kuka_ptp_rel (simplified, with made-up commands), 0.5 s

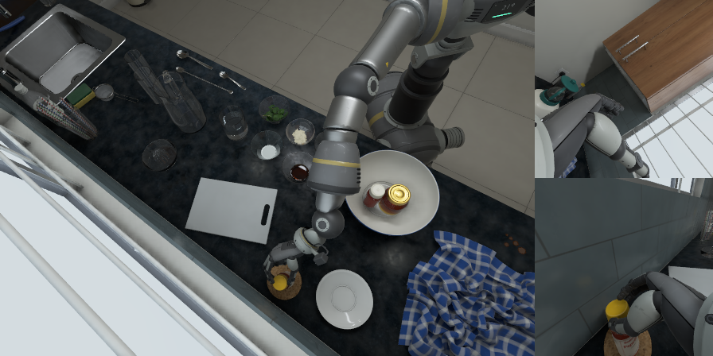R joints -66 133 25 45 -109 39 -27, 693 -687 111, 68 -25 -69, -34 -94 0, 30, tips 14 17 105, 20 59 105, 6 62 105, -8 36 47, -18 35 43. L joints 110 15 -67 117 -163 77 -10, 522 -148 526, 39 -90 17, -92 -39 1, 81, tips 13 10 103, 18 -89 104, 3 -90 105, -11 -90 102, -24 -88 86. Torso joints 247. Camera 743 -630 877, -40 -5 -92, 16 98 -13

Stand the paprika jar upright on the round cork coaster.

R: PTP_REL {A1 0.16, A2 -0.08, A3 -0.05, A4 0.11, A5 -0.06, A6 0.02, A7 -0.02}
R: GRIP(36.6)
R: SET_thumb({thumb_x 0.0, thumb_y -8.3, thumb_z 0.1})
R: SET_index({index_x -0.4, index_y 7.2, index_z 0.0})
R: SET_middle({middle_x 0.2, middle_y 6.3, middle_z 0.2})
L: PTP_REL {A1 0.02, A2 0.05, A3 0.03, A4 0.08, A5 0.03, A6 0.04, A7 0.00}
